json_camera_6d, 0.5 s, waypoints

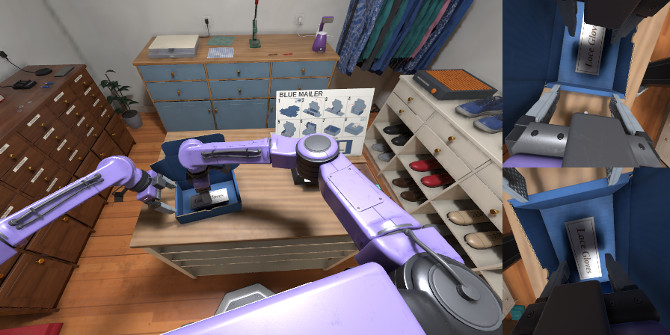R -169 89 700, -1 61 79, -25 -76 59, 68. L -289 110 672, 37 49 79, 23 77 -59, 93. Base. Head -16 52. Camera 1536, 0 -62 -79
{"right": {"position": [-0.169, 0.089, 0.700], "rotation": [-0.968, 0.195, -0.158, -0.251, -0.765, 0.594], "gripper": 0.068}, "left": {"position": [-0.289, 0.110, 0.672], "rotation": [0.899, -0.401, -0.175, 0.228, 0.771, -0.594], "gripper": 0.093}, "base": [0.000, 0.000, 0.000], "head": [-0.274, 0.907]}

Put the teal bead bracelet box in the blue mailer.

{"right": {"position": [-0.090, 0.059, 0.664], "rotation": [-0.999, 0.032, -0.025, -0.041, -0.787, 0.616], "gripper": 0.068}, "left": {"position": [-0.290, 0.116, 0.678], "rotation": [0.903, -0.397, -0.164, 0.228, 0.767, -0.599], "gripper": 0.094}, "base": [0.000, 0.000, 0.000], "head": [-0.274, 0.907]}
